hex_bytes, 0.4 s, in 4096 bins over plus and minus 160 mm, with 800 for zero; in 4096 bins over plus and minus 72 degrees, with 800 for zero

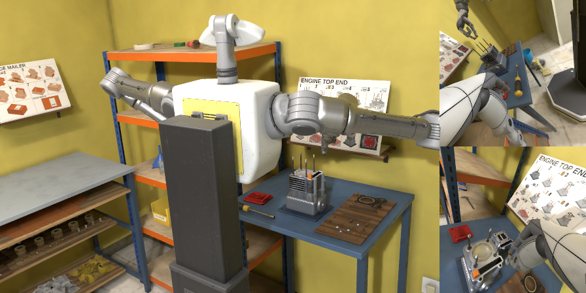R 365 553 1544, -21 98 2, 12 1 99, 0, tips 17 40 135, 18 61 136, 7 48 72, -11 45 64. L -111 701 1682, 0 100 0, -93 -1 36, 74, tips 9 10 133, 16 -112 134, 6 -47 81, -11 -43 72. Base. Camera 817, -2 31 95, 100 8 0

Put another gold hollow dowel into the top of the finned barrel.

9D89A585A7E480085CFFF8008008008008008008018007EE8008008007FA80C805800800800498800800800800800800800800800800800800800800800
